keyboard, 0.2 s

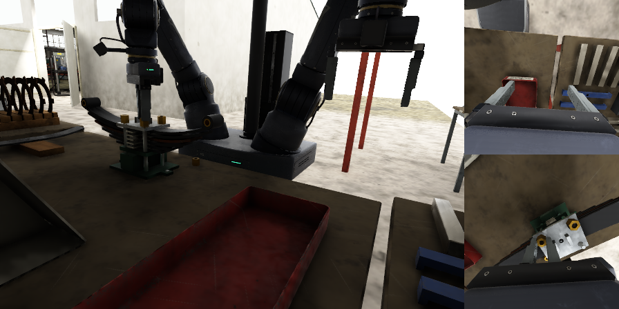R -209 106 677, 0 100 0, -56 0 83, 18. L 231 24 489, 0 100 0, 85 0 -53, 110. Base. Camera 258, 1 28 96, 100 -5 0

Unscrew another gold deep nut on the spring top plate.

R> q16 x9
